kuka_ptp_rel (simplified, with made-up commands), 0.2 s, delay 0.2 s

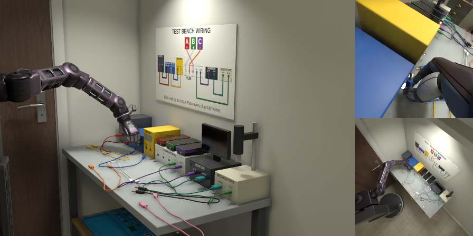R joints 99 32 131 67 20 38 -70, 317 -639 47, 23 -21 -95, -93 -33 -15, 0, tips 18 30 104, 13 47 106, 6 38 53, -9 36 47, -18 35 43. Torso joints 642. Base. Camera -1514 -351 523, 95 -25 -19, -26 -97 0

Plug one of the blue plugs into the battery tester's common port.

GRIP(1.9)
SET_thumb({thumb_x -2.0, thumb_y -15.3, thumb_z 5.1})
SET_index({index_x -1.8, index_y 13.7, index_z 4.3})
